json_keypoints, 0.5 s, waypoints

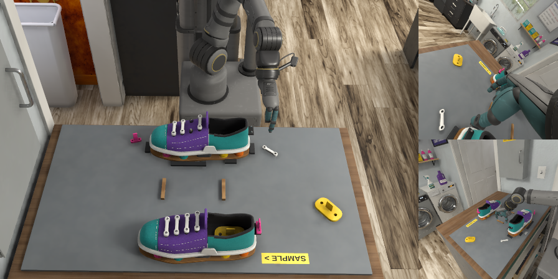R 433 168 1038, 1 0 -100, 100 1 1, 40, tips 13 3 105, 12 76 105, 5 36 62. Base. Camera 1363 -6 1997, -67 1 -75, 0 100 1
{"arm": {"points": [432.4, 168.0, 1158.2, 403.2, 167.9, 1038.0, 463.3, 168.4, 1038.4], "thumb": [12.5, 3.2, 104.8], "index": [12.4, 75.8, 105.2], "middle": [5.3, 36.3, 62.5]}, "base": [0.0, 0.0, 0.000]}

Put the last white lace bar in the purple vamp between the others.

{"arm": {"points": [432.3, 167.1, 1158.1, 403.0, 167.6, 1037.9, 463.3, 168.1, 1038.4], "thumb": [12.3, 3.4, 104.4], "index": [12.5, 76.0, 105.2], "middle": [5.3, 36.3, 62.1]}, "base": [0.6, 93.7, 0.005]}
